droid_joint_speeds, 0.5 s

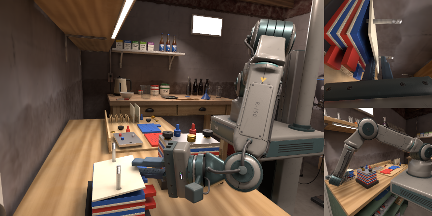R joints -57 64 -9 86 -84 75 54, 601 315 963, 82 -56 -13, 16 0 99, 13. Torso joints 591. Base. Camera 680 756 1180, -28 -95 -17, -96 27 4

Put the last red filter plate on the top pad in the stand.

[-0.05, -0.10, 0.05, 0.09, 0.05, 0.01, -0.06, 0.88, 0.000, 0.000, 0.000, 0.000]
